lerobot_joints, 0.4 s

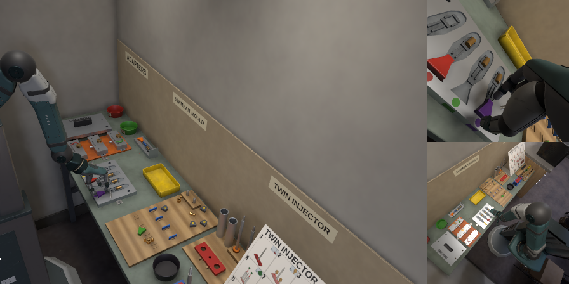R joints 109 33 139 -33 -21, -74 -399 43, -23 -1 -97, -4 -100 2, 20, tips 15 22 124, 15 71 125, 6 43 69. Torso joints 628. Base. Camera -1146 -74 1069, 63 -53 -57, -58 -81 12
{"j1.pos": 108.8, "j2.pos": 33.5, "j3.pos": 139.5, "j4.pos": -33.0, "j5.pos": -21.0, "grip.pos": 21, "thumb_x.pos": 14.6, "thumb_y.pos": 22.4, "thumb_z.pos": 124.3, "index_x.pos": 15.3, "index_y.pos": 71.2, "index_z.pos": 125.4, "middle_x.pos": 6.1, "middle_y.pos": 43.0, "middle_z.pos": 68.8, "t1.pos": 628.4, "forward.pos": 0.0, "left.pos": 0.0, "turn_left.pos": 0.0}

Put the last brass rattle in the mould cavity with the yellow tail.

{"j1.pos": 110.5, "j2.pos": 31.9, "j3.pos": 142.1, "j4.pos": -37.2, "j5.pos": 6.6, "grip.pos": 18, "thumb_x.pos": 14.9, "thumb_y.pos": 24.8, "thumb_z.pos": 124.3, "index_x.pos": 15.4, "index_y.pos": 69.2, "index_z.pos": 125.4, "middle_x.pos": 6.1, "middle_y.pos": 43.8, "middle_z.pos": 74.2, "t1.pos": 628.4, "forward.pos": -0.1, "left.pos": 0.0, "turn_left.pos": 0.0}
